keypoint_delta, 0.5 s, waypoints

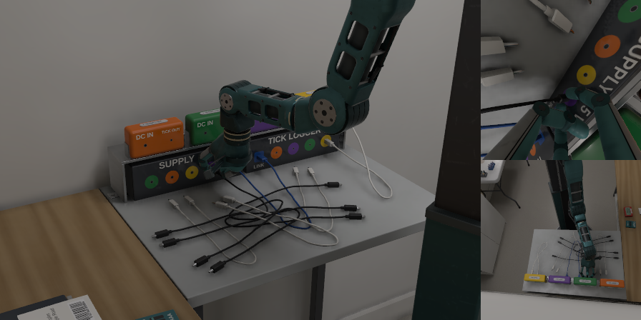R -53 698 1422, -33 74 58, -36 -67 65, 27, tips 0 30 106, 16 9 153, -16 9 152. Base. Camera 1563, 0 43 90, 100 0 0

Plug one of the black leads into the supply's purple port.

R510504483500503498497496503t500500500i500500500m500500500 B500500500
